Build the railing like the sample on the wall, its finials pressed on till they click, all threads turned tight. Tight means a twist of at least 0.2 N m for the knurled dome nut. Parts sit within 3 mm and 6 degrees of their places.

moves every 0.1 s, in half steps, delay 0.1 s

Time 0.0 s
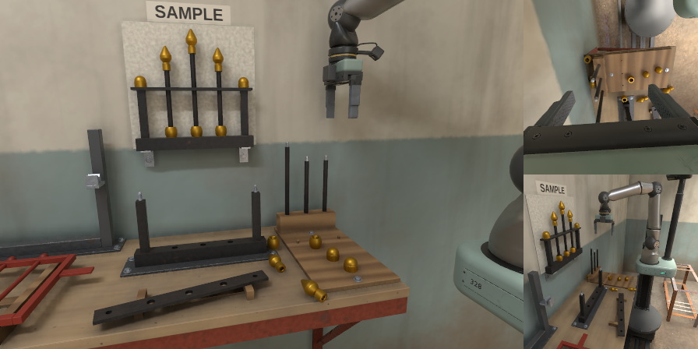C511 R549504439500600500522500402110e612429376

hold
B505500500
B518500500
B531500500
B536500500
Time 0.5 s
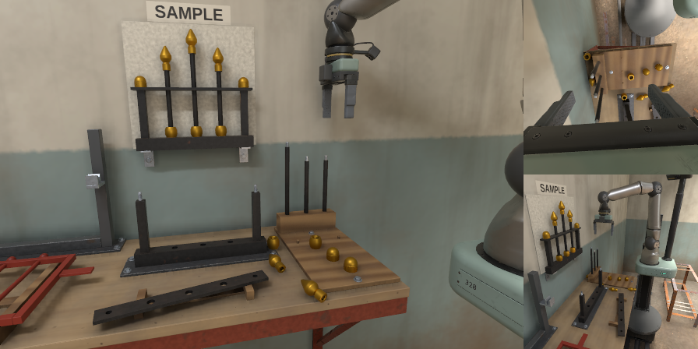C511 R542504438500600500522500402110e605429374

B529500500
B515500499
hold
hold
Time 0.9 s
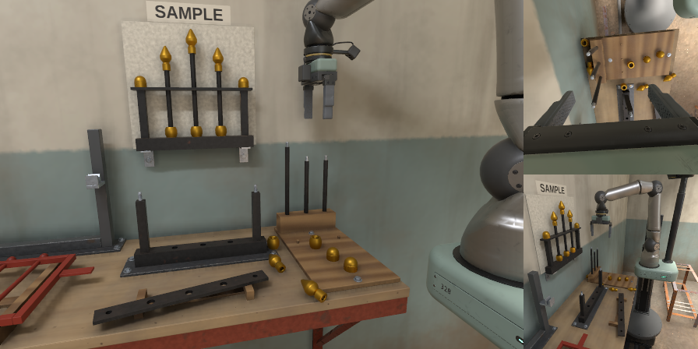C511 R534504436500600500521500402110e597429372

hold
hold
hold
R499522487500500500460
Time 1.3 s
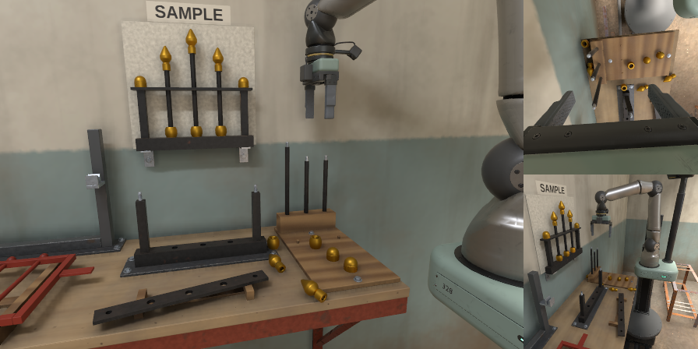C511 R535504436500600500521500402110e597429372

R495546476500500500460
R494568468500500500460
R492586464500500500471
R491594462
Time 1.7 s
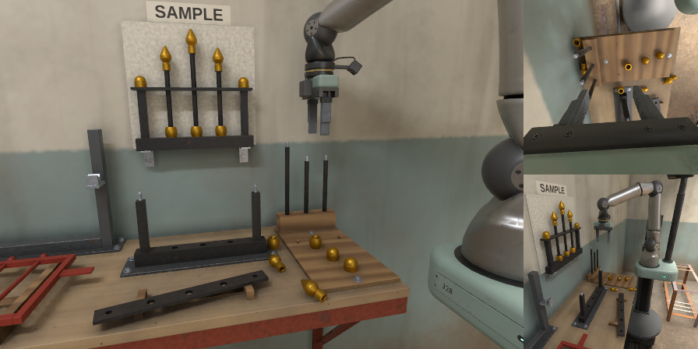C511 R534518430500600500521500402045e597429372

R494594463
R495594465
R493594466
R493594466
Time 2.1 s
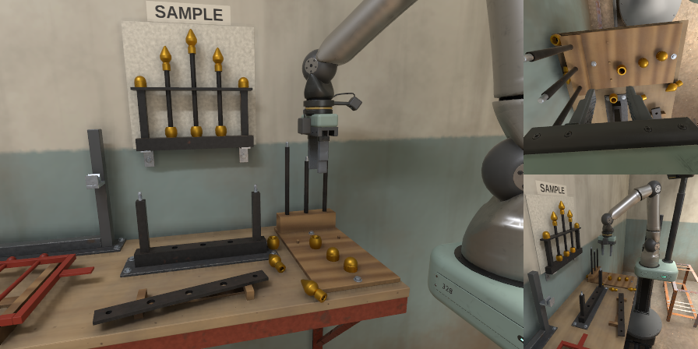C511 R532539422500600500521500402045e591430375

R494592468
R495590471
R496586478
R498570486
